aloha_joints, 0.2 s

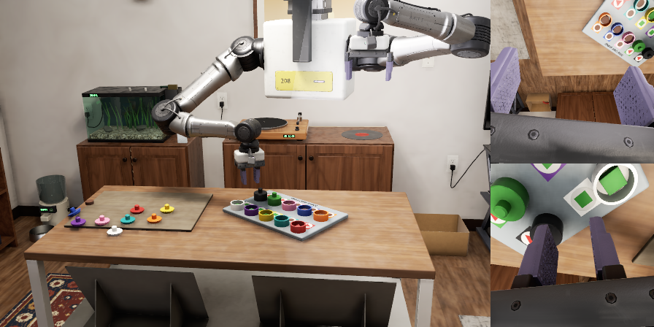R joints 47 41 -88 130 -132 90 52, 296 -133 115, 0 0 -100, 59 -81 0, 34. L joints 107 57 -84 113 107 -104 59, 448 280 502, 0 0 -100, 0 -100 0, 94. Torso joints 718. Base. Camera 1875 497 705, -88 -36 -30, -37 93 -3
[1.865, 0.996, -1.470, 1.972, 1.861, -1.822, 1.023, 1.00, 0.813, 0.721, -1.536, 2.263, -2.305, 1.567, 0.899, 0.36, 0.718, 0.000, 0.000, 0.000]

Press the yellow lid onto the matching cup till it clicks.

[1.865, 0.995, -1.470, 1.972, 1.860, -1.823, 1.024, 1.00, 0.836, 0.851, -1.506, 2.237, -2.252, 1.484, 0.767, 0.36, 0.718, 0.000, 0.000, 0.000]
